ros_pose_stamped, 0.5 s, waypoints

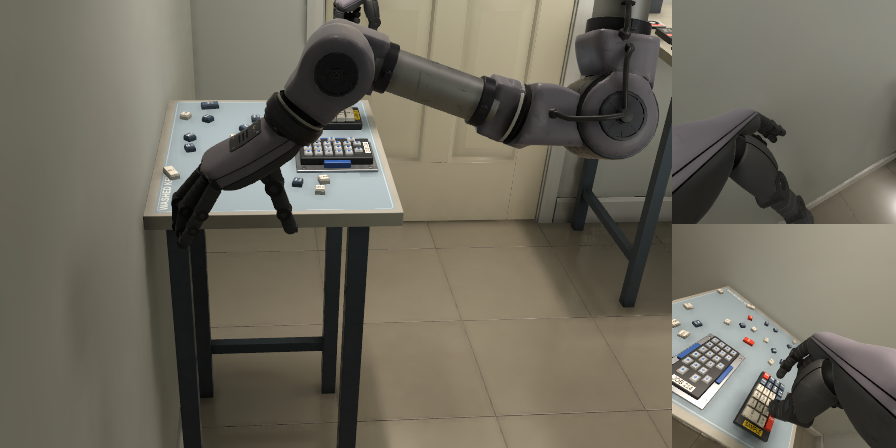R 270 -351 178, 0 0 -100, 100 0 0, 17, tips 15 24 125, 22 69 126, 5 43 74, -11 40 66, -27 37 59. L 487 385 214, 0 0 -100, -100 0 0, 96, tips 15 12 123, 26 -105 124, 5 -106 125, -16 -106 122, -40 -102 103. Base. Camera 470 1200 700, -10 -85 -51, -99 9 4
right_pose: {position: {x: 0.2698, y: -0.3510, z: 0.1776}, orientation: {x: -0.707, y: -0.708, z: 0.000, w: 0.000}}
right_gripper: {position: 0.0173}
right_thumb: {thumb_x: 0.0147, thumb_y: 0.0239, thumb_z: 0.1246}
right_index: {index_x: 0.0224, index_y: 0.0690, index_z: 0.1258}
right_middle: {middle_x: 0.0050, middle_y: 0.0433, middle_z: 0.0738}
right_ring: {ring_x: -0.0113, ring_y: 0.0400, ring_z: 0.0661}
right_little: {little_x: -0.0270, little_y: 0.0374, little_z: 0.0593}
left_pose: {position: {x: 0.4868, y: 0.3853, z: 0.2142}, orientation: {x: 0.707, y: -0.707, z: 0.000, w: 0.000}}
left_gripper: {position: 0.0960}
left_thumb: {thumb_x: 0.0150, thumb_y: 0.0120, thumb_z: 0.1231}
left_index: {index_x: 0.0259, index_y: -0.1054, index_z: 0.1244}
left_middle: {middle_x: 0.0050, middle_y: -0.1062, middle_z: 0.1253}
left_ring: {ring_x: -0.0161, ring_y: -0.1063, ring_z: 0.1217}
left_little: {little_x: -0.0397, little_y: -0.1020, little_z: 0.1032}
base: {forward: 0.0000, left: 0.0000, turn_left: 0.000}

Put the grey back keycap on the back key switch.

right_pose: {position: {x: 0.2703, y: -0.3503, z: 0.1778}, orientation: {x: -0.706, y: -0.708, z: 0.000, w: 0.001}}
right_gripper: {position: 0.0187}
right_thumb: {thumb_x: 0.0147, thumb_y: 0.0229, thumb_z: 0.1248}
right_index: {index_x: 0.0226, index_y: 0.0699, index_z: 0.1259}
right_middle: {middle_x: 0.0050, middle_y: 0.0428, middle_z: 0.0738}
right_ring: {ring_x: -0.0113, ring_y: 0.0405, ring_z: 0.0661}
right_little: {little_x: -0.0267, little_y: 0.0375, little_z: 0.0597}
left_pose: {position: {x: 0.4870, y: 0.3862, z: 0.2145}, orientation: {x: 0.707, y: -0.707, z: 0.000, w: 0.000}}
base: {forward: 0.0203, left: 0.0381, turn_left: 0.187}
